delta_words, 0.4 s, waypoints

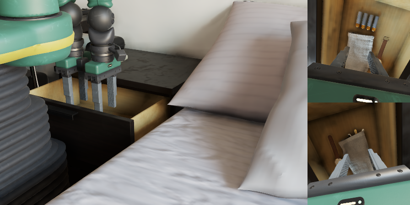R -149 465 1158, 0 100 0, -53 0 -85, 53. L -244 465 1216, 0 100 0, 52 0 85, 54. Base. Camera 570, 0 37 93, 100 1 0

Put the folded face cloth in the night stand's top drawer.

R up 94 away 1 tipaway 0 open 7 L up 94 tipaway 0 open 6 B500500500
